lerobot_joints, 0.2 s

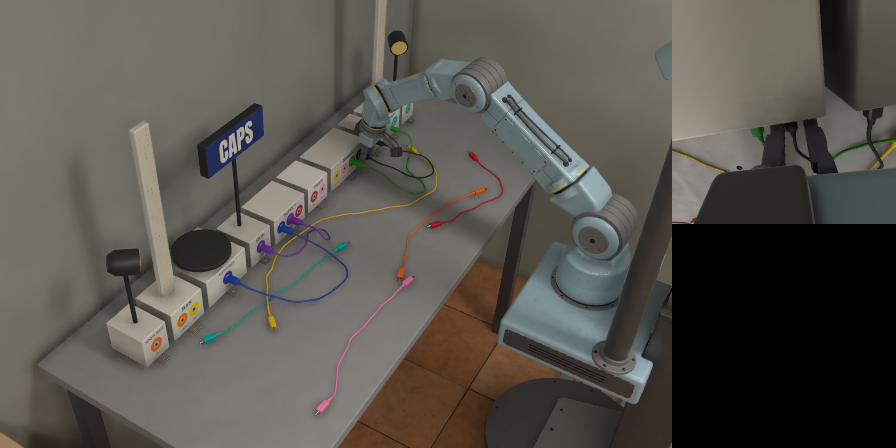R joints 5 52 -9 75 1 48 -32, 722 -101 48, 23 0 -97, 1 -100 0, 19. Torso joints 464. Base. Camera -167 1444 1286, 41 -65 -64, -84 -54 1
{"j1.pos": 4.7, "j2.pos": 52.0, "j3.pos": -8.6, "j4.pos": 74.7, "j5.pos": 1.4, "j6.pos": 48.0, "j7.pos": -31.7, "grip.pos": 26, "t1.pos": 463.6, "forward.pos": 0.0, "left.pos": 0.0, "turn_left.pos": 0.0}

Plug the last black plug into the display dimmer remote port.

{"j1.pos": 4.2, "j2.pos": 49.5, "j3.pos": -9.4, "j4.pos": 77.0, "j5.pos": 1.4, "j6.pos": 48.2, "j7.pos": -30.5, "grip.pos": 26, "t1.pos": 463.7, "forward.pos": 0.1, "left.pos": -0.1, "turn_left.pos": 0.0}
